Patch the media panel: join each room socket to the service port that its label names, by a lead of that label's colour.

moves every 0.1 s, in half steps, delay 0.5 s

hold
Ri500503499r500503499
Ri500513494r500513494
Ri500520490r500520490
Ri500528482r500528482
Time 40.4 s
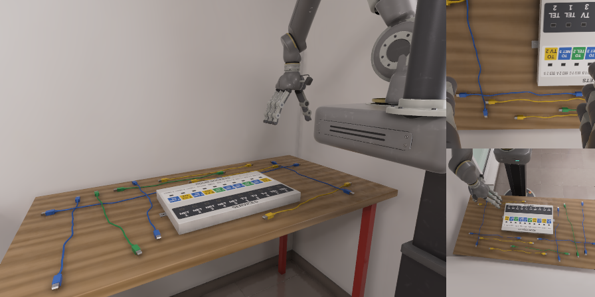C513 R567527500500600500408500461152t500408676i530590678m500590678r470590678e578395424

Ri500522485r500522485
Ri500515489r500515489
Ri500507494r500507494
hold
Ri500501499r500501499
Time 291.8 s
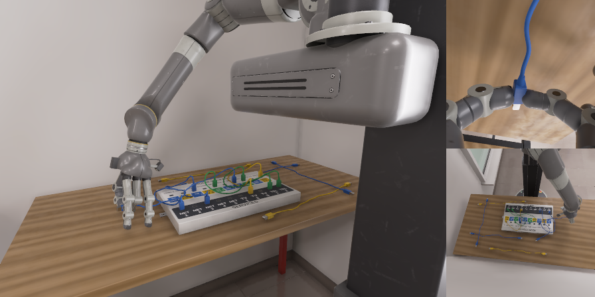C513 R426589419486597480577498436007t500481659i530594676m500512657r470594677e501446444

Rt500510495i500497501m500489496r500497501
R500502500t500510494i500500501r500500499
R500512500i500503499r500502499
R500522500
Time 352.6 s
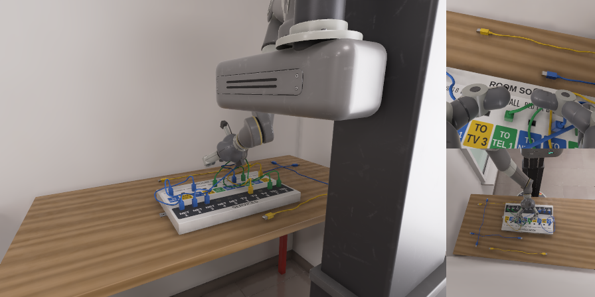C513 R494566480452554569581495559022t500476658i530624657m500522660r470595678e552439467

R495498531484486475500
R497498530479484471500
R497498530473484467500r500535466
R499496528471484467500r500533467
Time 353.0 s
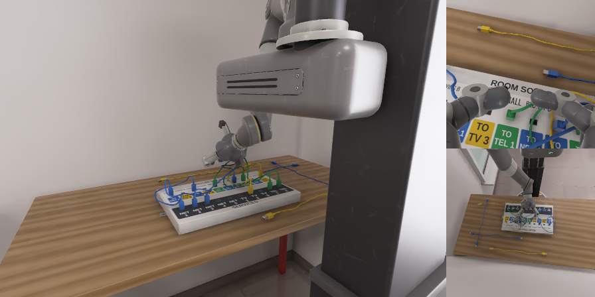C513 R492566480454559566580495560022t500476658i530624657m500522660r470600675e547435466

R497494527472484469500r500531468
R501490524473484470500r500530470
R501486524475484473500r500529470
R502482523479484478500r500528471
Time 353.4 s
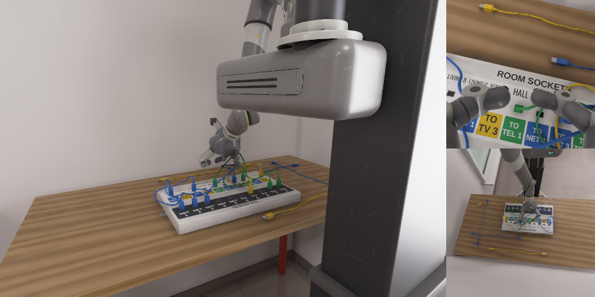C513 R489568480464578551579497561022t500476658i530624657m500522660r470608670e533417458

R505476521485486484500r500528472
R509468518494486489500r500527472
R507462517501486492500r500526473
R507460517r500527473
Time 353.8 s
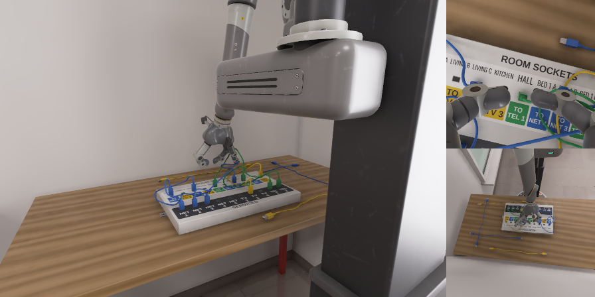C513 R488567479479594527578500563022t500476658i530624657m500522660r470609669e522406449

R507460520r500528472
R508464521r500529471
R508468521r500531470
Rr500532469
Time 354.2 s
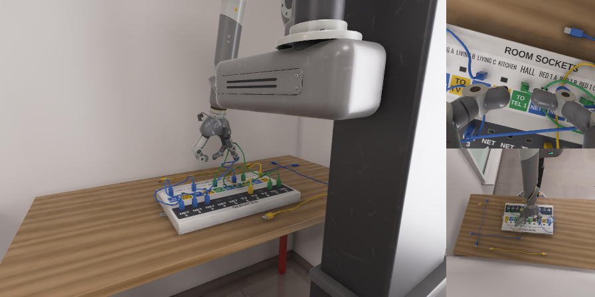C513 R488561479483596520577501563022t500476658i530624657m500522660r470607671e520401444

R508488521r500534468
Rr500534468
Rr500534468
Rr500518487
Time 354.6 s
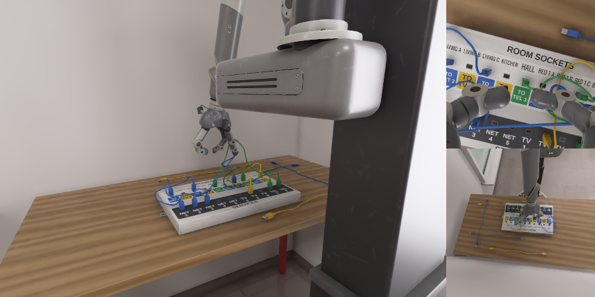C513 R488555478482596519577502563022t500476658i530624657m500522660r470601674e522396440

Rr500507496
Rr500498501
R504494515r500482507
Rr500482506
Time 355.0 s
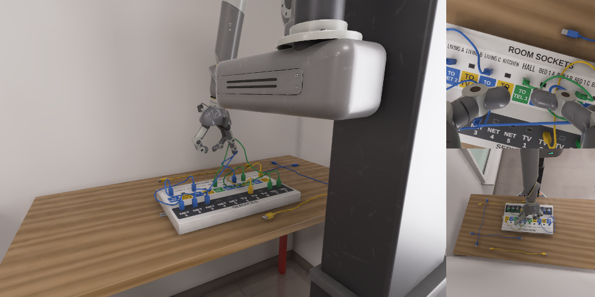C513 R488555478481596519577503563022t500476658i530624657m500522660r470601675e523395440

Rr500482506
Rr500481504
Rr500483503
R496500498r500482502
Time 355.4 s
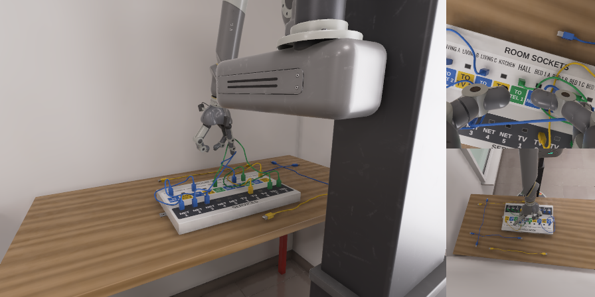C513 R489554481483596520576500565022t500476658i530624657m500522660r470579685e522395440

Rr500483501
R500500500
Rr500490500
Rr500491499
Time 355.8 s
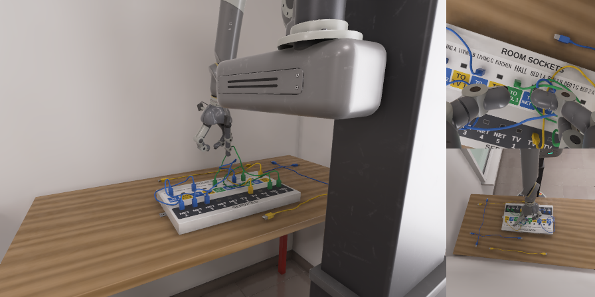C513 R489554481484596521574498567022t500476658i530624657m500522660r470556690e520395439

hold
Rr500494499
Rr500494499
R500498500r500493499
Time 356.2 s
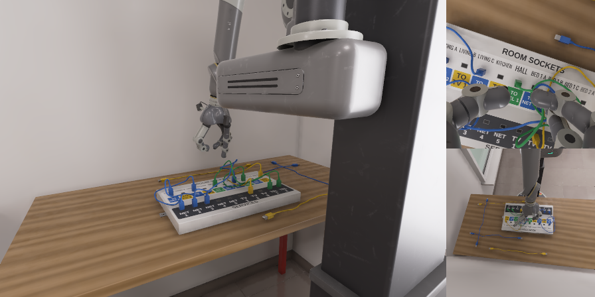C513 R489554481484596521574498568022t500476658i530624657m500522660r470540691e520395438

R500490500r500494498
R500480500r500495498
R502468499r500496498
R500460500r500494498
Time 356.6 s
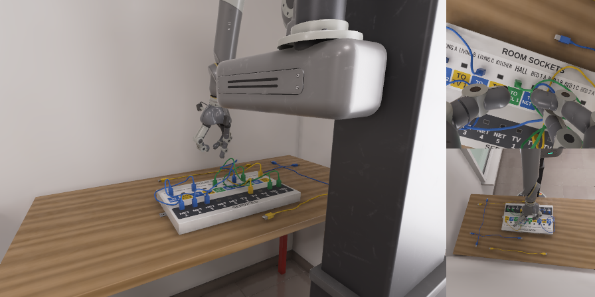C513 R489554481484596521574498568022t500476659i530624657m500522660r470533690e520395438

R500458500r500494498
R500466500r500494498
R500480500r500495497
Rr500495497
